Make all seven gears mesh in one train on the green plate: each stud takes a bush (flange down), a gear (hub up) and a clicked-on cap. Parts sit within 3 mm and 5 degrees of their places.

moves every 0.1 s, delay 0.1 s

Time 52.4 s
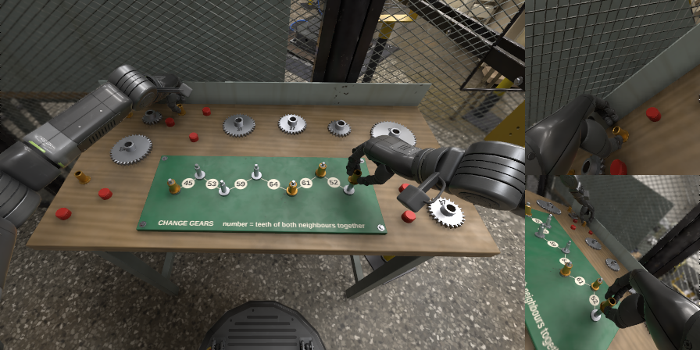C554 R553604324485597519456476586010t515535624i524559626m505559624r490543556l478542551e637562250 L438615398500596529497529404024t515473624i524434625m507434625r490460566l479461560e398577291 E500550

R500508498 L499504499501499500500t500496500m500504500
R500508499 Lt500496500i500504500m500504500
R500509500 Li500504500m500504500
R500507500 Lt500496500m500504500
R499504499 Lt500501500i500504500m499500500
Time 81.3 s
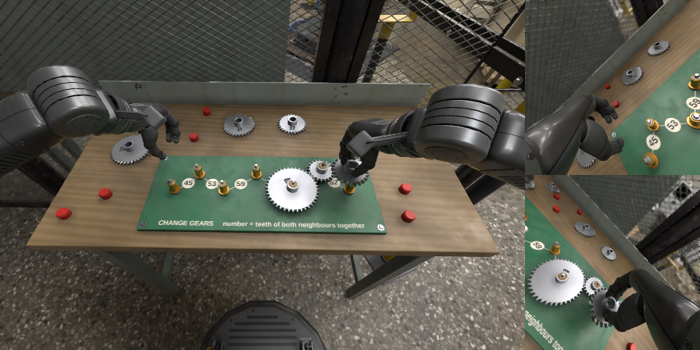C554 R542595326500600500475501597019t515529624i524563626m506564625r490542556l478542551e622567280 L444598342502600501481501402036t515478624i524428625m507428625r490460566l478461559e376565270 E500550

R450498510501494500500 L463499518500496501500
R449497510501493500500e459504538 L462499519500496501500
R451498510500494500500e460501533 L463499518500496500500
R451498510500494501500e459501529 L463501518500496500500
R452499509500494501500 L465505518500497501500
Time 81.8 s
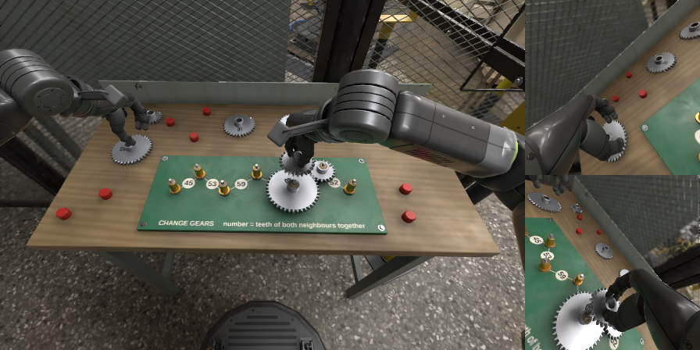C554 R515595332501600499463501593019t515529624i524563626m506564625r490542556l478542551e599570300 L423599353501600500488500401036t515478624i524428625m507428625r490460566l478461559e374563265 E500550

R456501509501494500500 L469514516500496501500
R463504508501494500500 L474521513501496501500
R477509504500495501500 L484523508
R491510501 L494518503500499501500
R499506500501499501500t502526491m499487494r500501499 L501510500
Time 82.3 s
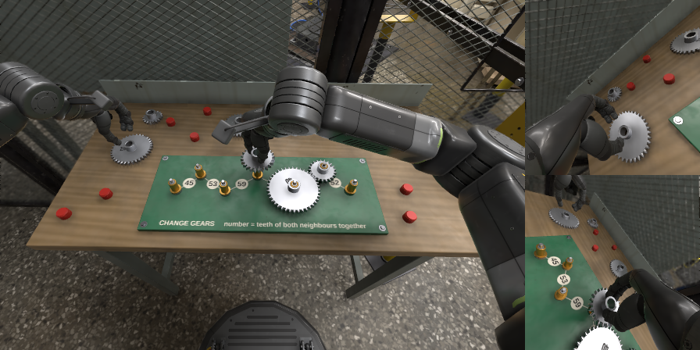C554 R498599335501600499455501589019t515529624i524563626m506564625r490542556l478542551e586572306 L411609359500600500493500400036t515478624i524428625m507428625r490460566l478461559e374566264 E500550

R501501499
hold
hold
hold
hold
R502498499 L502498498
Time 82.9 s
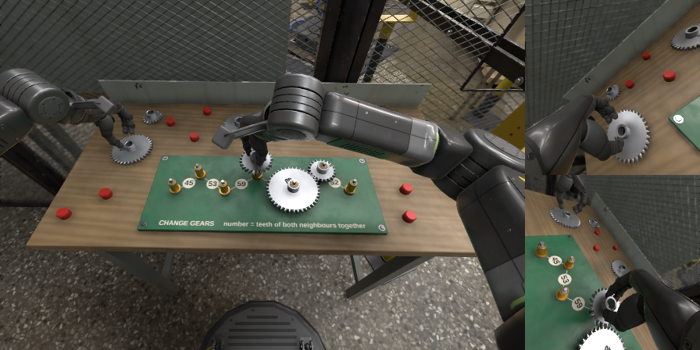C554 R498600336500600500455500589019t515529624i524563626m505563625r490543556l478542551e586573305 L411610359500600500493500400036t515478624i524428625m507428625r490460566l478461559e374566265 E500550

R503498498 L503497498
hold
hold
hold
R501500498500495501500t501526490i498484494 L501503499
R501503498499491502500 L502508498
